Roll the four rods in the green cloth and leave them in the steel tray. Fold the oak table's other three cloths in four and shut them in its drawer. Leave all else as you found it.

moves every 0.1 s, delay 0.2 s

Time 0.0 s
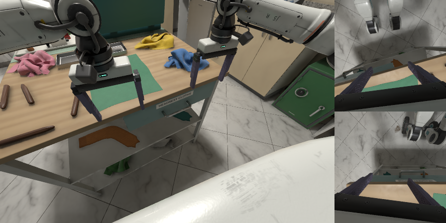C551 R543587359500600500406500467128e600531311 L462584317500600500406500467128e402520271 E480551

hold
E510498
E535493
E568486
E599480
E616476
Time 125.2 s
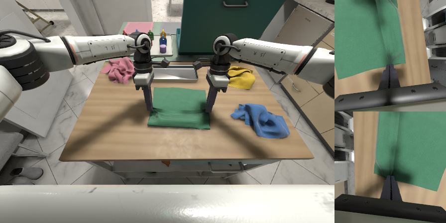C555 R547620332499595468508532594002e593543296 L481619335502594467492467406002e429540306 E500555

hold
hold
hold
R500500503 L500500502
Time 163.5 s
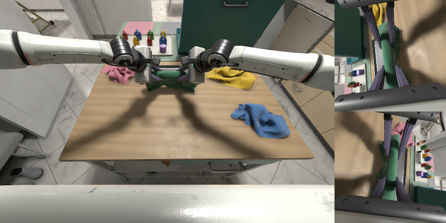C555 R513603380461573556502440580032e596544294 L492604380540574554498559420033e408530300 E500555

R493497541504499499500 L494495542505499499500
R494498537504500499500 L495496538505499500500
R495499533504500500500 L496496534505499500500
R496499527 L497497528
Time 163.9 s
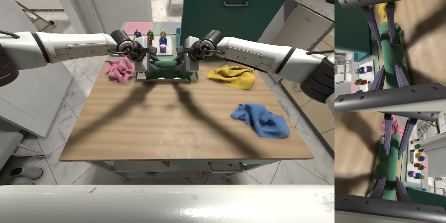C555 R510602398462570560501435576032e583545300 L490602398540571558499564423033e416536303 E500555

R497500522502499499500 L499498523503500499500
R498503517 L500501518
R499507513501500500500 L500505514502500500500
R500511511501500500500 L501508511502500500500
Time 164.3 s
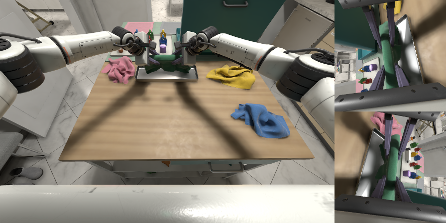C555 R510602409461568562501433574032e573547302 L489602409540569561499567425033e423541305 E500555

R500513510 L501511510
R499514507 L501512508
R499515504 L500513505
R499514501 L501512502
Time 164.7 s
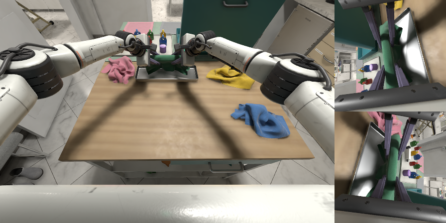C555 R510607413461567563501432573032e566551303 L489607413540568562499567426033e430546305 E500555

R500513498 L501511499
R500513496 L501511497
R500512495498500500500 L501510496499500499500
R499509494497500500500 L500507494498500499500
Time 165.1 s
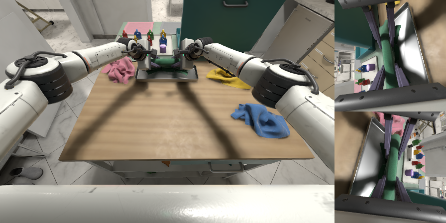C555 R510612413461567563501432573032e564554302 L489613413539568562499568426033e432549305 E500555

R499507492496500499500 L500505492497500500500
R500506489495500499500 L501504490496500500500
R500505487495499500500 L501503489495500499500
R500505488495499500500 L500503489495500499500
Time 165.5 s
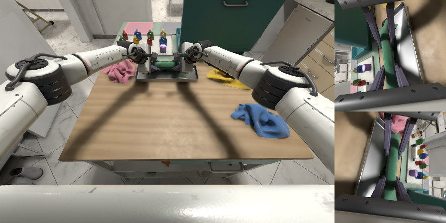C555 R510615410462571560501436577032e565554302 L489616410539571558499564423033e430549305 E500555

R499505488494500500500 L500502490495500500500
R499504490494500500500 L500502491495500500500
R499504491494499500500 L501502492495500499500
R499504492494499500500 L501502493496500499500
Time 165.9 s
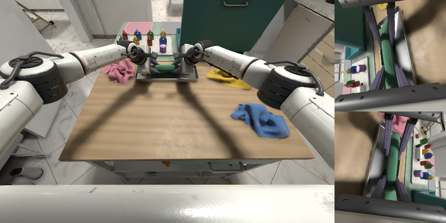C555 R509617405461575554501442581032e568554302 L489617405539576552499557418033e429548305 E500555

R499504492494500499500 L501502494496500499500
R499503493495500499500 L501502495496500499500
R499503494496499500500 L501501496497500499500
L501500498
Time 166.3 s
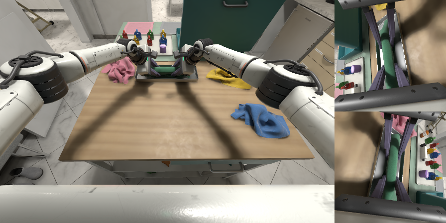C555 R509619402462579548501448585032e566553302 L489619402539579547499551414033e430548305 E500555

hold
hold
hold
hold
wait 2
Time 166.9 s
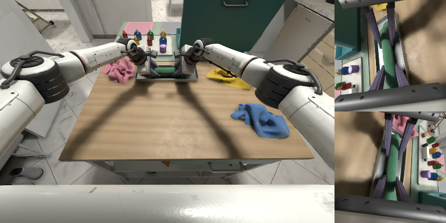C555 R509619402461579547501449586032e566553302 L489619401539580545499550413033e430548305 E500555

hold
hold
hold
hold
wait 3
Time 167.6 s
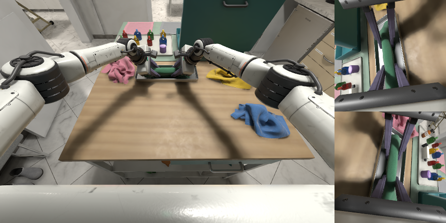C555 R509619402461579547501449586032e566553302 L489619401539580546499550413032e430548305 E500555

hold
hold
hold
hold
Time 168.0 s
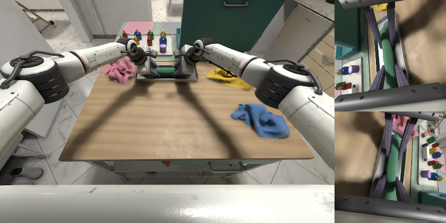C555 R509619402461579547501449586032e566553302 L489619401539580546499550413032e430548305 E500555

hold
hold
hold
R499500500 L501499501
R499499501499500500512 L501499502500500500511
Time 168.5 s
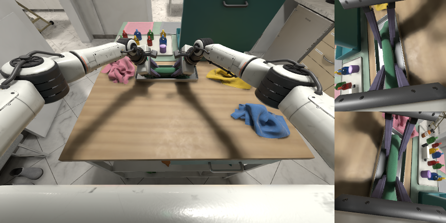C555 R509619402461579547501449586032e566553302 L489619401539580546499550413032e430548305 E500555

R500499501 L501499502
R499498502500499499520 L501498503500500499519
L500498503
R501501502500500500507 L499500502500500500526
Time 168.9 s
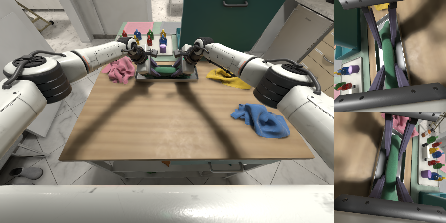C555 R509618402461579547501450586052e564552303 L489618402539580545499550413032e432549305 E500555

R502500503 L499500502
L499500501
R502500502 L499498500
R502497500500501499503 L500496499500500500503
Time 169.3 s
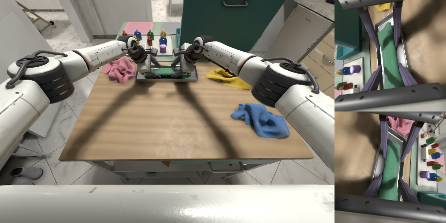C555 R509617403461579546501450587058e563552303 L489618403539580545499550413058e433549305 E500555

R502494498 L500494497
R501491496 L500492495
R500489494 L499490494
R500488493 L500489492
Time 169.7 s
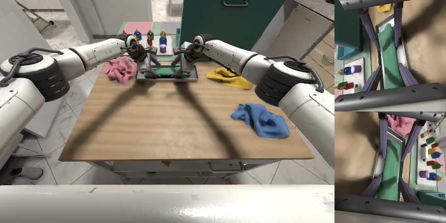C555 R509615401462580546501450587061e567551303 L489615402539580545499550413061e429546305 E500555

R501487492 L500488491
R501486491 L500486490
R500484490 L500484489
R500482489 L500482489e487483498
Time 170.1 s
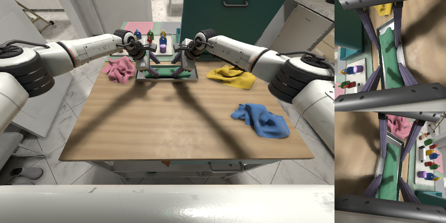C555 R509610398462580547501450587061e573548302 L489610398539580546499550413061e423542305 E500555

R500482489 L500482489e487482497
R501483489 L500483489
R503486488499500500500 L497487488
R508489486498500499496e514489497 L493489488498500501496
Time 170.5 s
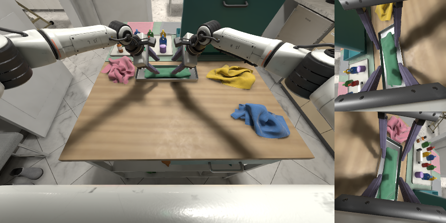C555 R509602393462580547501450586061e580543301 L489602393539580546499550413061e417535304 E500555

R516493481496501498500e520488494 L486493484497499502500
R523496477494501497493 L481495480496498503492
R529497471493501496500 L475497476494498504500
R532494468492502496496 L472494473494498504497
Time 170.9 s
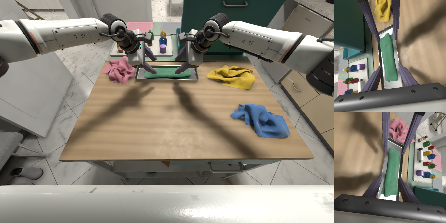C555 R516598384465583543501455589054e588538298 L483598386536583543499547412053e410529301 E500555

R535495465491502495500 L470495470493498505500
R537495464491502494497 L469495470493498506497
R538495463490502494500 L468495470493498505500
R537495464490501495496 L469495470493498505496
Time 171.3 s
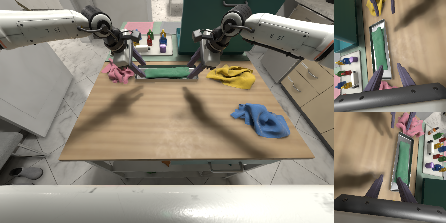C555 R531596369472590534501465594047e601534292 L469596374528589537499538408047e399524295 E500555

R533495466491501495500 L471496472493498505500
R531495469492501495497 L474496475493499505497e486490487
R526497474493501496500 L478497479495499504500
R520498480494501497500 L483497483496499503500
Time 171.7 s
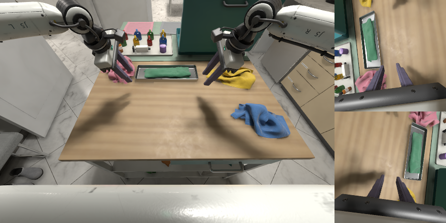C555 R546594354480595522501477597040e611531284 L456594361521594529499529404040e391520288 E500555

R511499489 L490499490497500502500
hold
hold
R500500500
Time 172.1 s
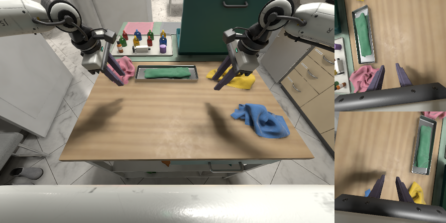C555 R551593348482597518501482598040e614530281 L451593357518595525499526403040e388519286 E500555

R502500499
R513500496499500499500
R525501491498500498497
R535501488498500498500
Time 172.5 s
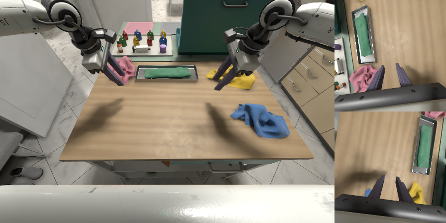C555 R554593347483597517501483599040e615530280 L451593357518595525499526403040e388519286 E500555

R540500486498500497500 L500500500
R544500485497500497500
R546501484497500497500e517497475
R546502484497501497500
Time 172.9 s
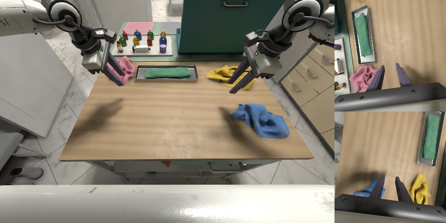C555 R571593341487598514501486599037e623531270 L451593357518595525499526403040e388519286 E500555

R546501484497501497497
R545501485497500497500
R542502486497500497500
R538503488497500497500
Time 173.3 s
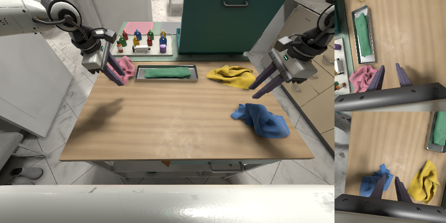C555 R591594334490599510501490600034e629531259 L451593357518595525499526403040e388519286 E500555

R534505490497500497500
R531508491498501497500
R530512491498501497497
R530516492498500498500
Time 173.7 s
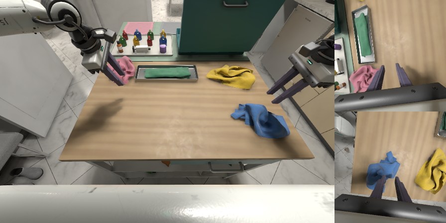C555 R606596329494600506501494600034e632533253 L451593357518595525499526403040e388519286 E500555

R528519493498500498496
R526520493498500498500
R524521494498500498500
R522521494499500498500
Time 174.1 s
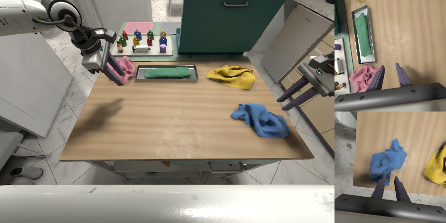C555 R619604325497600503501497600030e633535249 L451593357518595525499526403040e388519286 E500555

R520519495499500498500
R517516496499500498500
R514512497499500499497
R508507498499500499497
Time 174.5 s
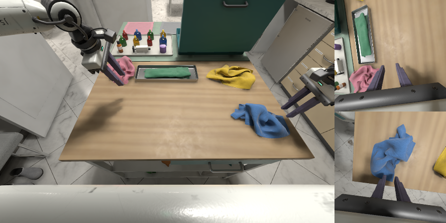C555 R628612323499600501501499600030e633536248 L451593357518595525499526403040e388519286 E500555

hold
hold
hold
hold
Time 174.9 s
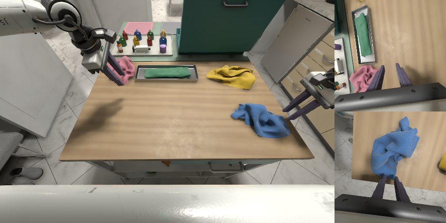C555 R630614322500600500501500600027e633537248 L451593357518595525499526403040e388519286 E500555

hold
R501508500
R502516500
R503519501
R502518501
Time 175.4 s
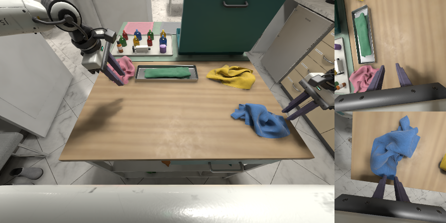C555 R630618322500600500500500600027e633537248 L451593357518595525499526403040e388519286 E500555

R501514500
R500509500
R500506500
R500504500501500500497
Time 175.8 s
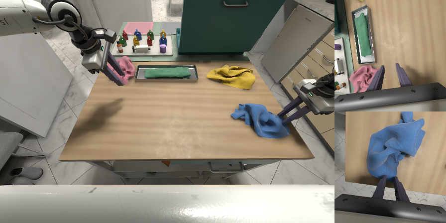C555 R631624322500600500501500600027e633539250 L451593357518595525499526403040e388519286 E500555

R500503501500500500496
R500503501500500500490
R500503502
R501503501500500500497e500497502
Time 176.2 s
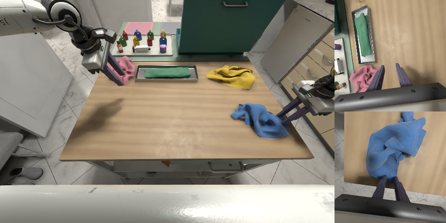C555 R631624323500600500501500600018e633539250 L451593357518595525499526403040e388519286 E500555

R500503501
R500503502500500500494
hold
R500503501500500500495
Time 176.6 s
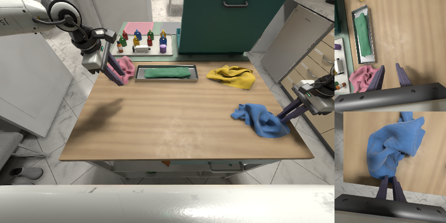C555 R631624323500600500501500600011e633538251 L451593357518595525499526403040e388519286 E500555

R500503501500500500495
R501503501
R501503502500500500495
hold
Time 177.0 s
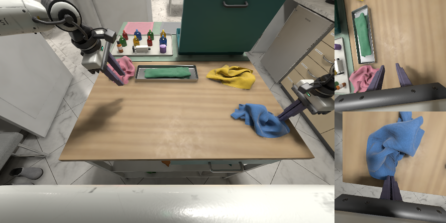C555 R631624324500600500501500600003e632538251 L451593357518595525499526403040e388519286 E500555

hold
R500502500
R499496500
R497488499
R496481499
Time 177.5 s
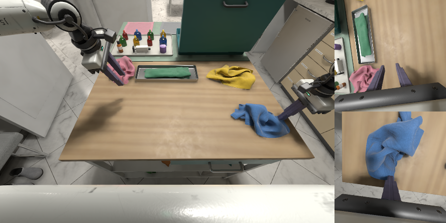C555 R631624324500600500501500600000e632538251 L451593357518595525499526403040e388519286 E500555

R496479498
R497481498
R497484499
R499491499
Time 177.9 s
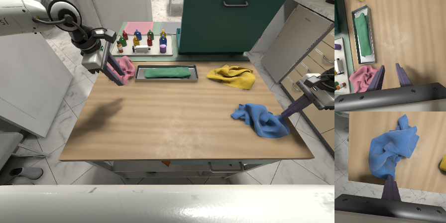C555 R629615323500600500501500600000e633536249 L451593357518595525499526403040e388519286 E500555

hold
hold
hold
R500506499500500500511
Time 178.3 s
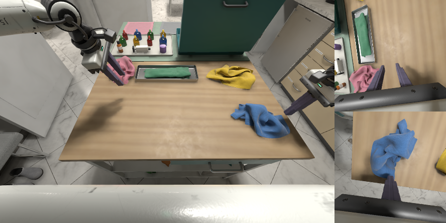C555 R629613323500600500501500600000e633536249 L451593357518595525499526403040e388519286 E500555

R501511498500500500523
R502514497
R503515497500500500534
R502514497
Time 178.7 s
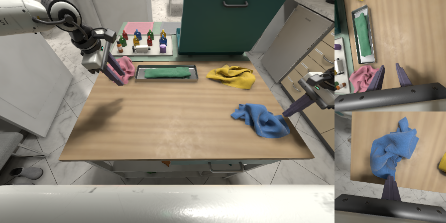C555 R629617322500600500501500600015e633537248 L451593357518595525499526403040e388519286 E500555

R501513499
R501511499
R501509500
R500507500
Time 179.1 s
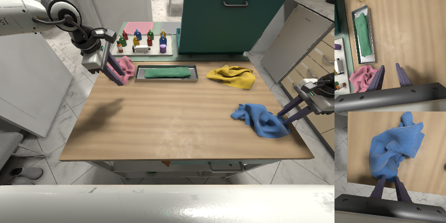C555 R630623322500600500501500600034e633538248 L451593357518595525499526403040e388519286 E500555

R499505500
R500503500
hold
hold
R500503500500500501495
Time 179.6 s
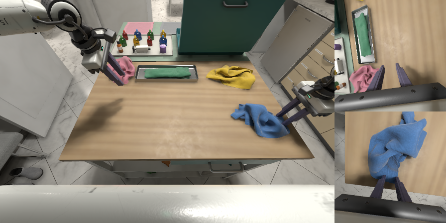C555 R630624322500600500501500600034e633538249 L451593357518595525499526403040e388519286 E500555

hold
R500503501500500500500
hold
hold
hold
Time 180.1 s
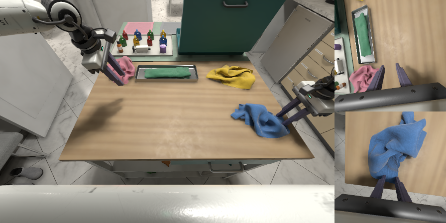C555 R630624322500600500501500600031e633538249 L451593357518595525499526403040e388519286 E500555

R500503500500500500496
hold
hold
hold
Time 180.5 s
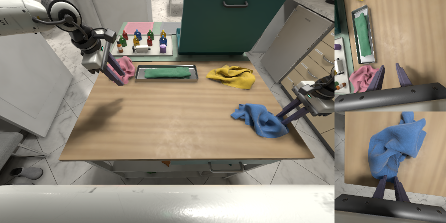C555 R630624322500600500501500600026e633538249 L451593357518595525499526403040e388519286 E500555

R500503500500500500495
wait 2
R500503500
R500503501500500500497
R500503501500500500497
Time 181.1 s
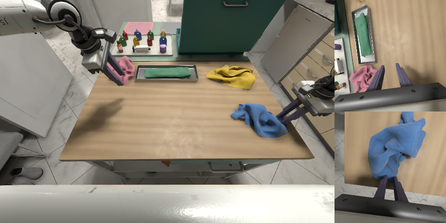C555 R630624322500600500501500600022e633538249 L451593357518595525499526403040e388519286 E500555

hold
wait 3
R500503500500500500495
R500503501
hold
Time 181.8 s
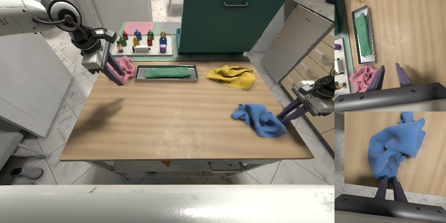C555 R630624322500600500501500600015e633538249 L451593357518595525499526403040e388519286 E500555

hold
R500503500500500500497
hold
R500503500
